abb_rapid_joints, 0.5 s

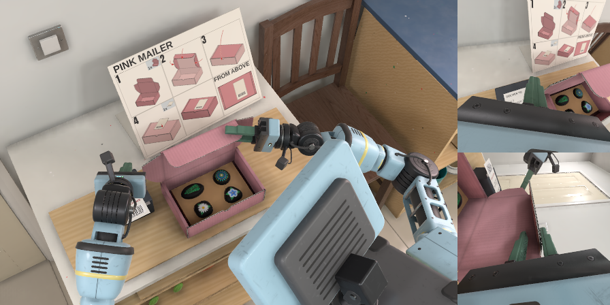R joints 96 42 -56 100 -79 13 -128, 657 -82 214, 57 81 10, -20 1 98, 27. L joints 117 40 -62 85 -104 60 8, 719 180 202, 66 -47 -58, -57 -82 0, 0. Torso joints 307. Base. Camera 41 391 1355, 42 -33 -85, -58 -82 3
T_ROB_R: MoveAbsJ [95.6,42.0,-55.9,99.7,-79.0,12.6,-128.0], vmax, fine, tool0;
T_ROB_R: g_MoveTo 26.8;
T_ROB_L: MoveAbsJ [117.0,39.9,-61.5,85.2,-104.5,59.9,8.0], vmax, fine, tool0;
T_ROB_L: g_MoveTo 0.0;
Set_torso [306.9];
Set_base [0.0,0.0,0.0];

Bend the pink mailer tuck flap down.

T_ROB_R: MoveAbsJ [111.2,50.2,-69.2,103.5,-84.5,18.0,-91.6], vmax, fine, tool0;
T_ROB_R: g_MoveTo 40.5;
T_ROB_L: MoveAbsJ [116.9,39.9,-61.6,85.2,-104.5,59.8,8.0], vmax, fine, tool0;
